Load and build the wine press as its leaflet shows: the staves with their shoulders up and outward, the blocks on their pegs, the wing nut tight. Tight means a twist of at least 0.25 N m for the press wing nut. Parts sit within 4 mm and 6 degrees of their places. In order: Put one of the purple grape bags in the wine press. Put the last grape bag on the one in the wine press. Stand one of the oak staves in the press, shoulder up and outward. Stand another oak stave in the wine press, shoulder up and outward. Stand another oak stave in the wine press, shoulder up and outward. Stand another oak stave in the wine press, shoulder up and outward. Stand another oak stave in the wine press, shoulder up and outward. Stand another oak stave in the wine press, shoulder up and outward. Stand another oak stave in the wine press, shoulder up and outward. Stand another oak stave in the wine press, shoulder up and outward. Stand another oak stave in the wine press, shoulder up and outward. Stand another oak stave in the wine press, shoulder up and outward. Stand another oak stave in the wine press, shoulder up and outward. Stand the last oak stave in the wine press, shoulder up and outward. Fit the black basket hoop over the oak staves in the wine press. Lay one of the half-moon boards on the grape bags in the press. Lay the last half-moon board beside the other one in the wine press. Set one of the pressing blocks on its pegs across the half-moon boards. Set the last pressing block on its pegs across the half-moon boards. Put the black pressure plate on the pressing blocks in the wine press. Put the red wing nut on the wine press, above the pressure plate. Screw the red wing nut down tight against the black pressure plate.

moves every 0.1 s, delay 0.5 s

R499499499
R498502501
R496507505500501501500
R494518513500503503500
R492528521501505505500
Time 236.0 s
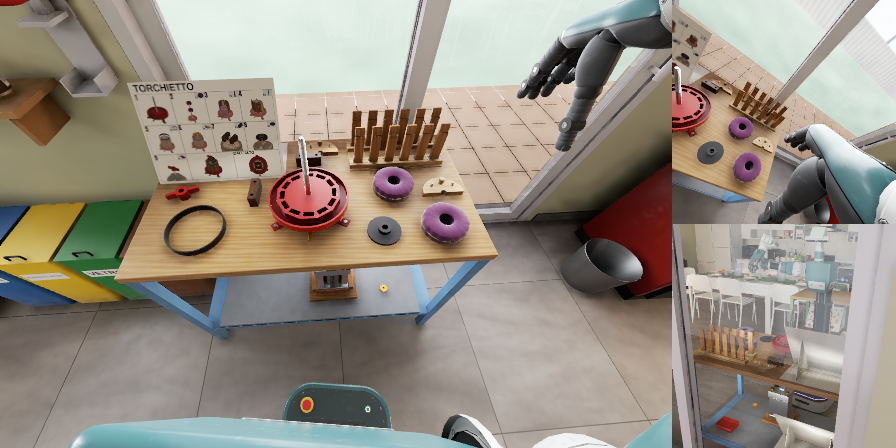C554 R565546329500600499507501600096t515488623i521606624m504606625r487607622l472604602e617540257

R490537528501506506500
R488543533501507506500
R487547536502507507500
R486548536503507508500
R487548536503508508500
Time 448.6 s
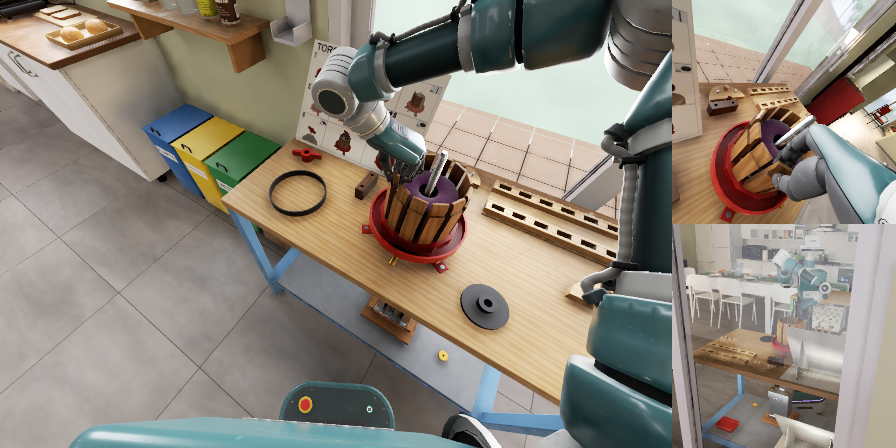C554 R529592347506600500599494491004t515535625i524554626m506555625r490543556l478542551e557509302

R500507500499502500500
R500507500
hold
R499501499500500500500
hold
hold
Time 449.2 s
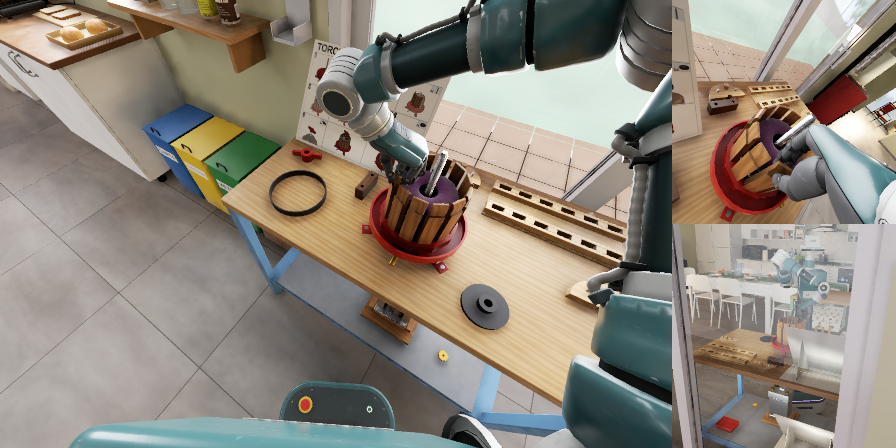C554 R529593346505600500599495490004t515535625i524554626m506555625r490543556l478542551e559509302

hold
R499500499t501505499i500497499m500498499
Rt501500500i500499500m500499500
Rt500499500i500501500m500501500
R499498499t500499500i499502500m500502500
R499493499t500498500i500503500m500503500
R499486499t500497500i500503500m500503500
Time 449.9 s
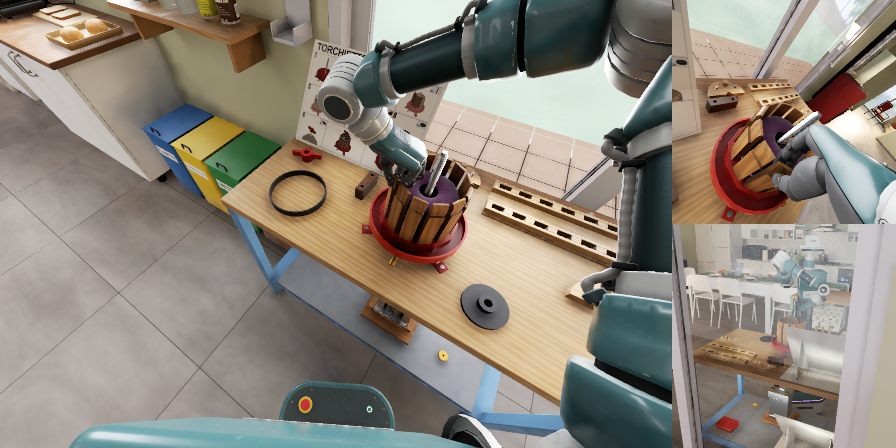C554 R530595346504600499599496489005t515534625i524554626m506555626r490543556l478542551e559511303

R497474499t500493499i500510499m500508499r500499502l500499503
R492466500500498500500i500510499m500509499r500498506
R474473504500492501500t500497500m500507500r500499505l501498506
R455487509500485501500r500499502l500499503e469496505
R443497512500482500500r500500502
R440500513500481500500t500501500l500500502
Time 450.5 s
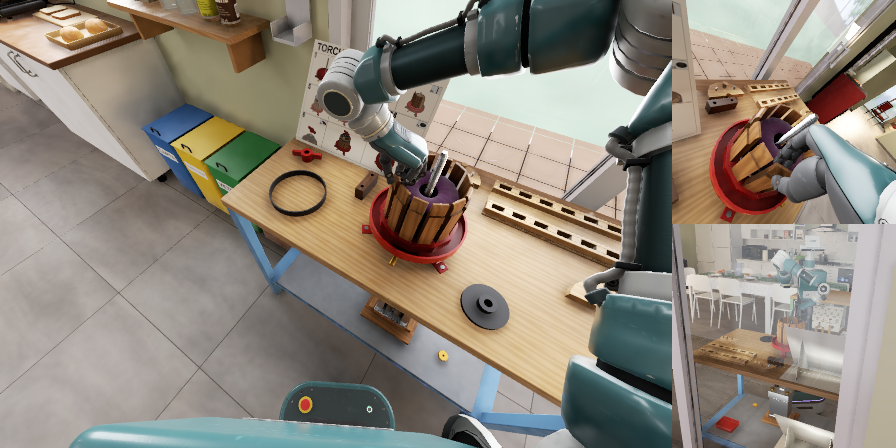C554 R530593346505600499599495489011t515531625i524557626m506558626r490543556l478542551e559509302

R442502512500480501500r500500503
R444506511500480501500
R446515511500479501500r500500502l500500502e472529515
R448525511501478501500e480543519
R456536510501479502500r500499501e486551520
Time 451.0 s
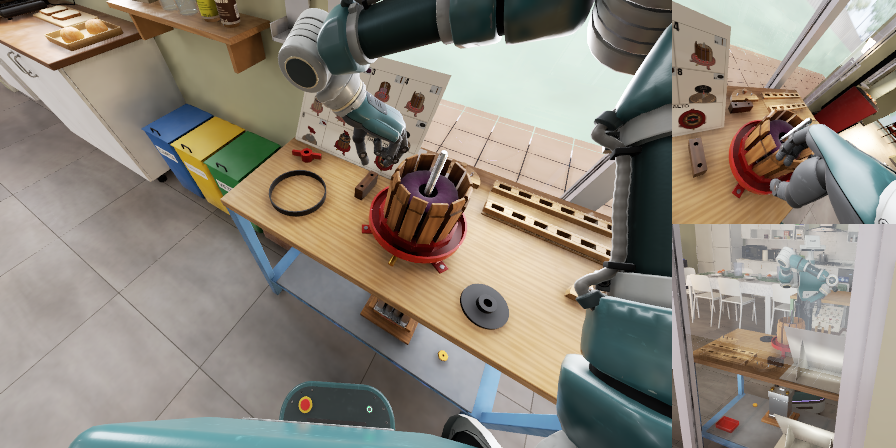C554 R514582350504600500600496506025t515526625i524567625m506567625r490541562l478540556e548506302

R462543508500480502500r500499501l501500501e488554517
R466547507500481501500e490556513
R467549507501481501500e488560510
R468550507501480501500e490558505
R470549506500481501500
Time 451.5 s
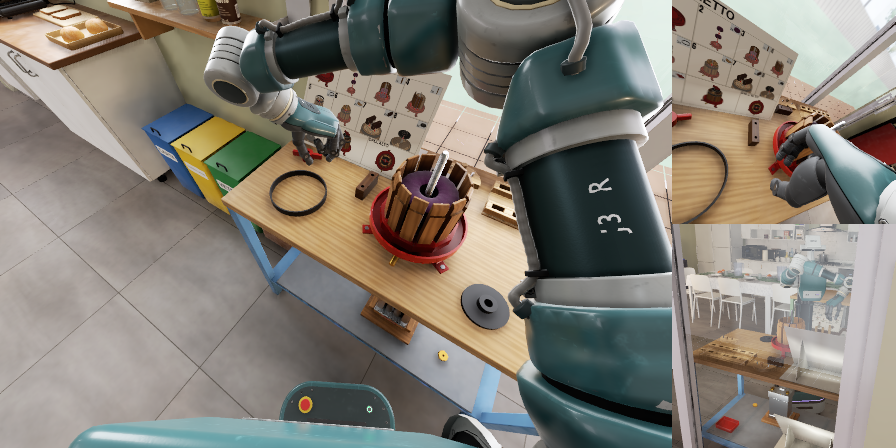C554 R486588357503600500591498542025t515527625i524567625m506567625r490541565l478539559e532517309

R474545505500484501500
R480538504501487501500e491550496
R489529502e498548495
R498521501e501531495
R501509500
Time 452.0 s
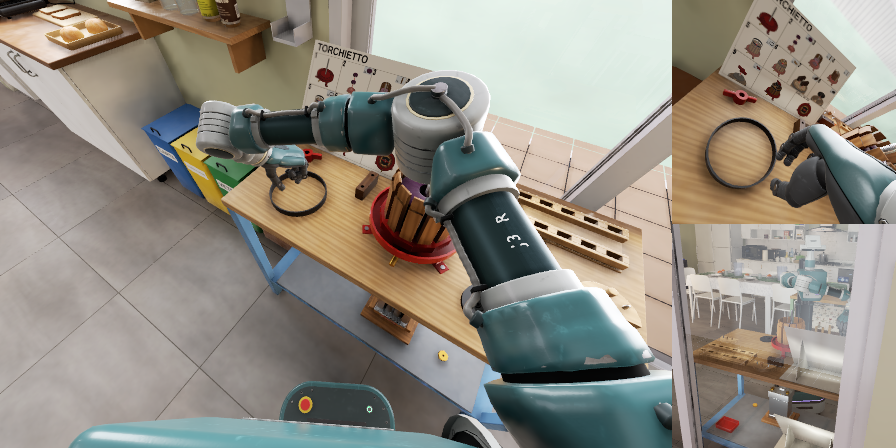C554 R467612361501600500570500571025t515527625i524567625m506567625r490540566l479539560e526546315

R501504499501499500500
hold
R500500499500500500500
hold
R500501499t500504500i500498500m500497500
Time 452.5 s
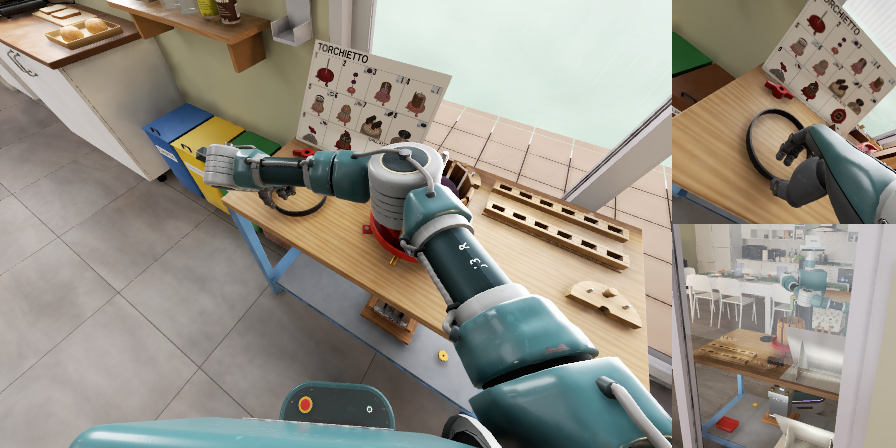C554 R458630363500600499556501583025t515527625i524567625m506567625r490540566l479539560e521566313

R500506497t500506500i500496500m500495500e501510498
R500512495t500506500i500496500m500495500e501519496
R501516495t500506500i500495500m500495500e501523495
R501515498t500506500i500495500m500495500e500521494
R500510499t500506500i500495500m500495500
Rt500506500i500495500m500494500
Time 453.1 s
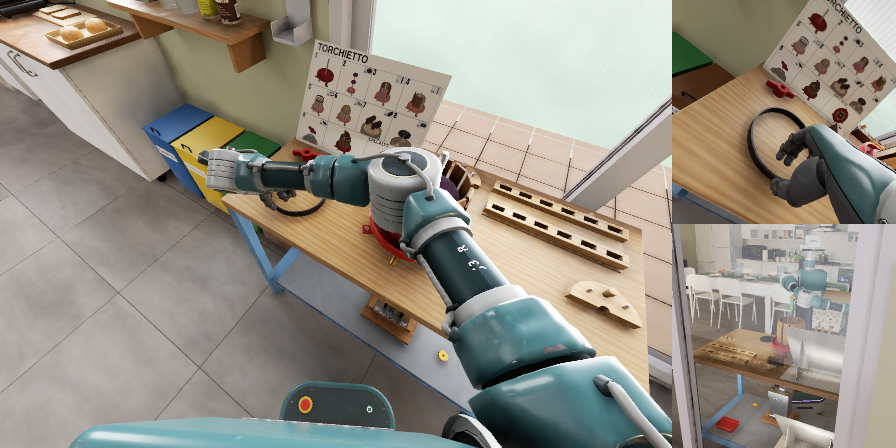C554 R458631363500600500556500583024t515528625i524567625m506566625r490540566l479539560e521566313

Rt500506500i500495500m500494500
Rt500503499i500495500m500499499
Ri500497500m500498499
Rt502517493i498493497m499491495r500500499l500500499
Rt504530486i497487494m499484492r500500497l500500497
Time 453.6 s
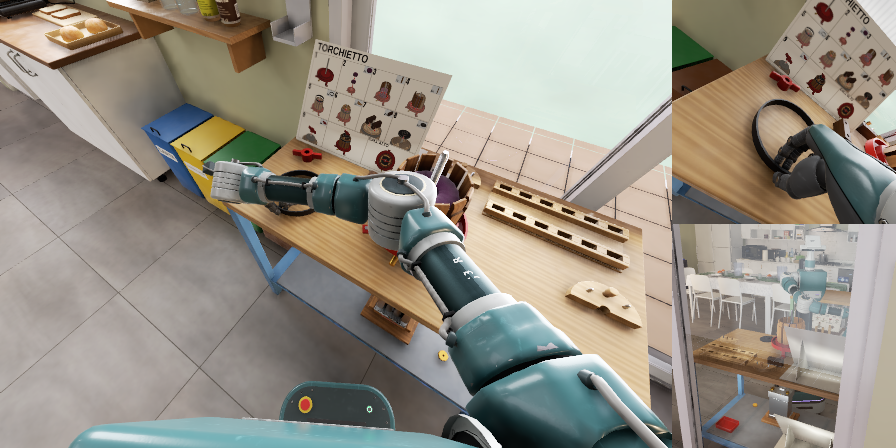C554 R458637362500600499556501583006t515537625i524559625m506558626r490540566l479539560e521575311

Rt505539478i496482491m498480489
Rm497481489r500500497l501500497
Rr500500497
Rl501500498
R500498500t506539478i491486493r500500497l500500498
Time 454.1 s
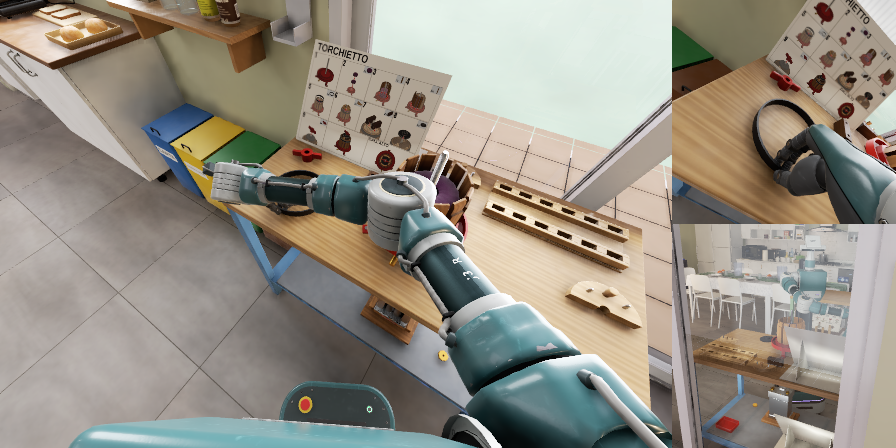C554 R458637362500600500556500583000t515540625i524555626m506555626r490540566l479539560e521575311

hold
R501496500i494484492r500500497l500500498
R501494500
R502490500r499501498l500501498
R502487500
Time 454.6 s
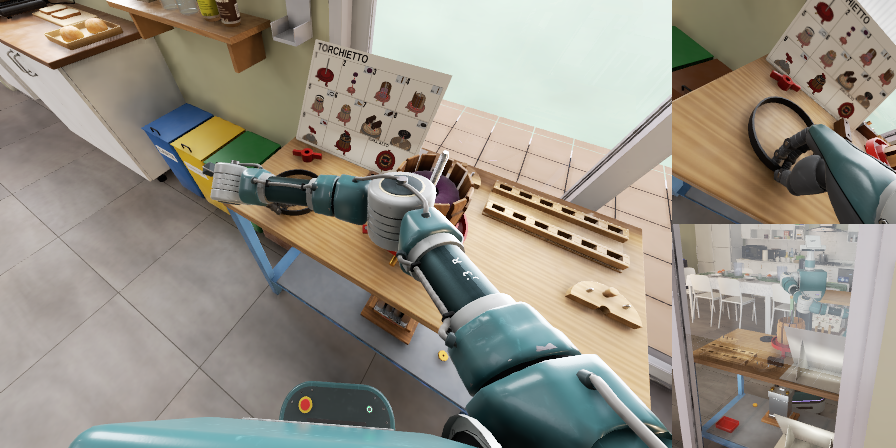C554 R458638362500600500556500583000t515541625i528552624m507554625r491540561l479539556e521575311

R502479502
R502469503m498480488r500502499l500501499
R504458505
R506452505
R509448503501502500500i501481491r500501499e507469507
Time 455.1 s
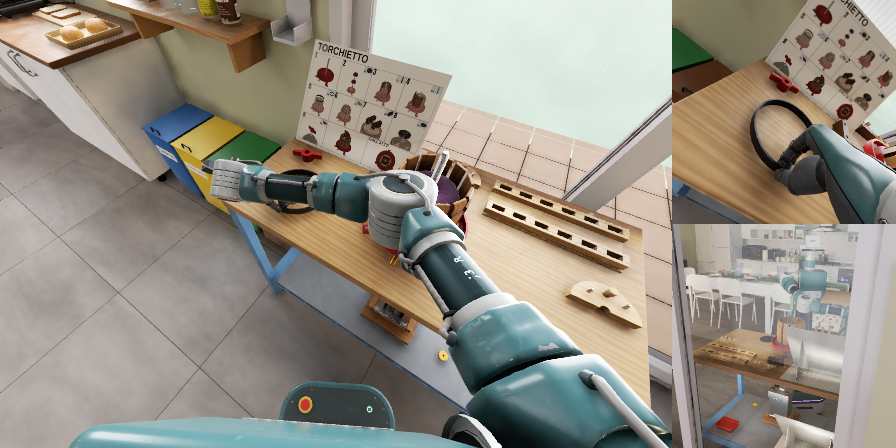C554 R458635362500600500556500583000t514542624i519553624m507555626r490540558l479540553e522574311

R513448499502504499500t506535480i501478490e509460507
R517449494504505497500t504533481i499476489e514455505
R521452490504506496500t502533481i496478489
R522452488504507496500e515459500
R523453488504507496500e513455498
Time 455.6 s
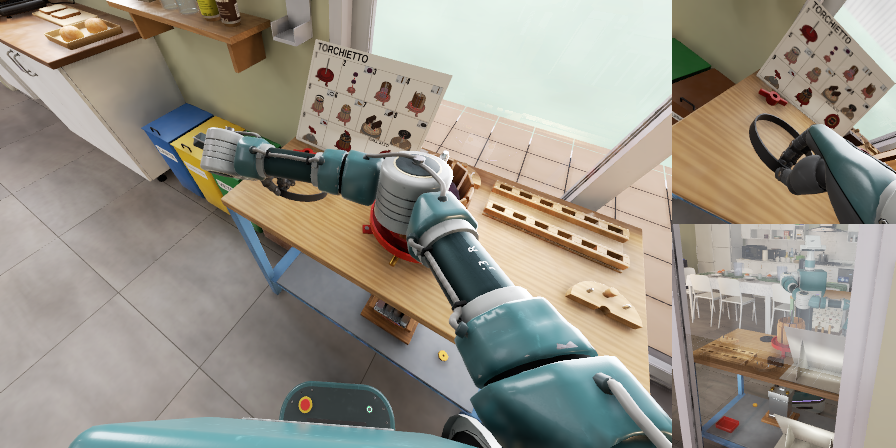C554 R460619365500600500556501583000t514544624i518556625m506555626r490542556l478541551e525567313

R523452489505507496500i495479490m499478486e512451495
R522453488504507496500e510453492
R522453488504508495500e509446486
R523454488504507495500t503532482i499476489e507444482
R526456487504508495500e509444477
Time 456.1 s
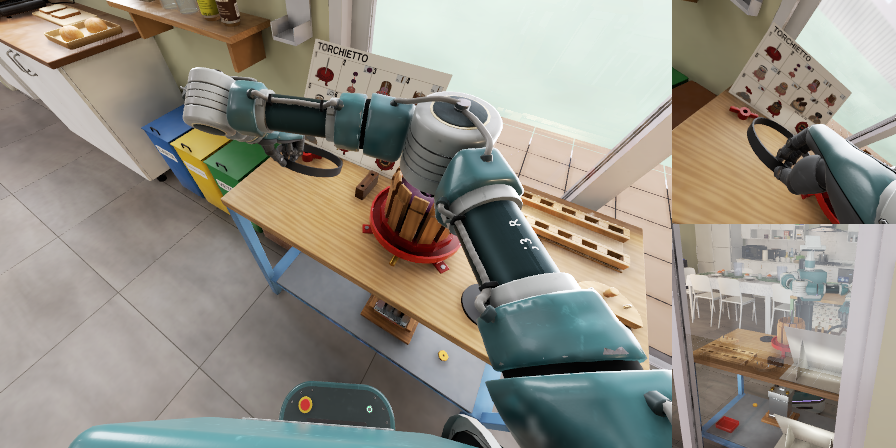C554 R469593362503600505563494577000t517544624i525557626m506556627r490543556l478541551e532546316

R530460485504508495500t500532482e511446473
R536468482504508495500i495478490e513450470
R541476480504508494500e515454467
R544486479504508494500i494481491m499477486e519464470
R545493478503508495500e524478478
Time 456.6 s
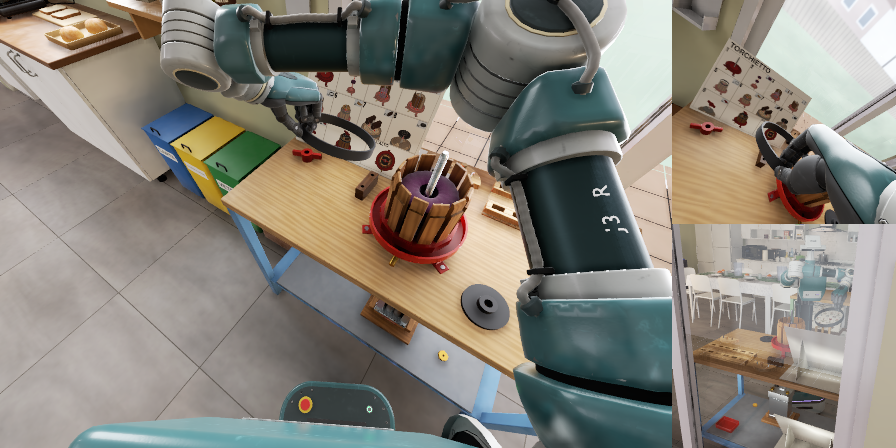C554 R482570357511599511572484568000t517545623i520559626m505554626r490543556l478541551e538520310

R546498478503507495500t500532482i496479490e529489484
R546500478503507494500i500475488m499478486e525487482
R545504478503507494500e514479474
R541509479503507494500t497532482i497476488m499481487e508480475
R530523485502506495500e502495493
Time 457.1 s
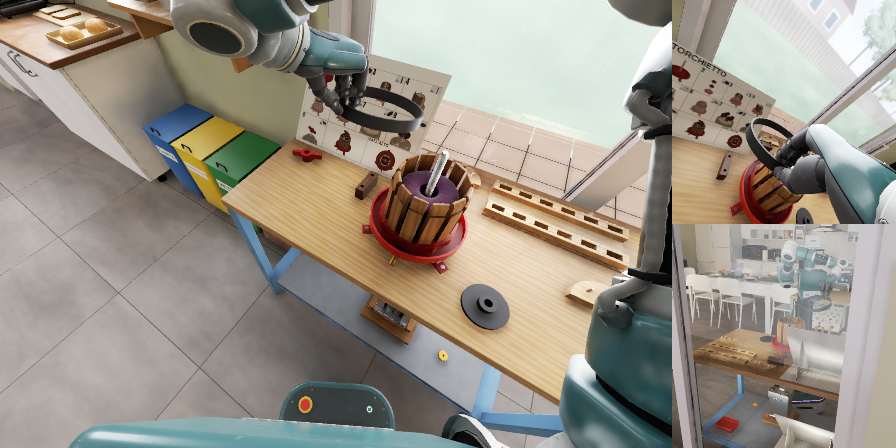C554 R502555348521596516579474556000t516544624i523557626m506556627r490543556l478541551e546495295

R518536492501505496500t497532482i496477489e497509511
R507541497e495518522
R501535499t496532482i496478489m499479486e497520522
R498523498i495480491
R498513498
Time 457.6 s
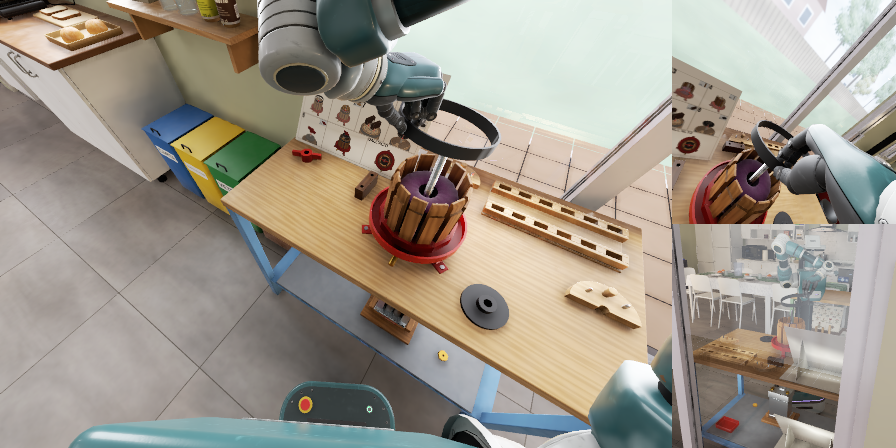C554 R526557337531594518582465544000t518544624i523558626m506554626r490543556l478541551e557486283

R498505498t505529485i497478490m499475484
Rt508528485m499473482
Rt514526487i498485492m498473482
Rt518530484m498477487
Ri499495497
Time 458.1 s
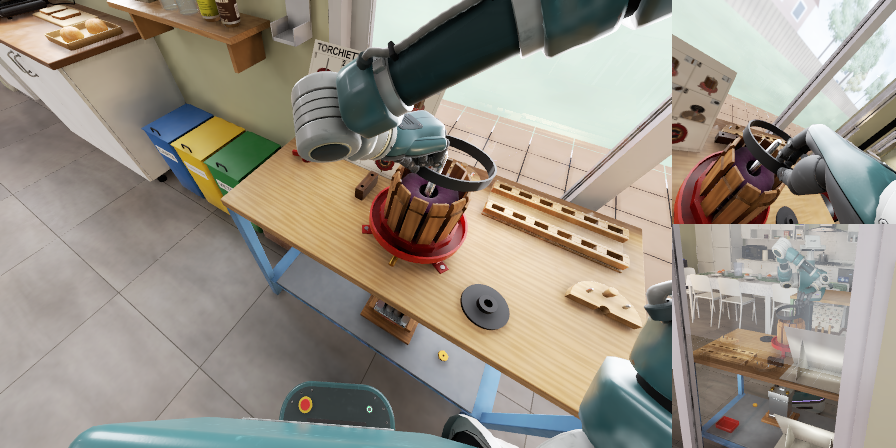C554 R531575335534593516583462540000t510545623i522557626m505557627r490543556l478541551e556493290

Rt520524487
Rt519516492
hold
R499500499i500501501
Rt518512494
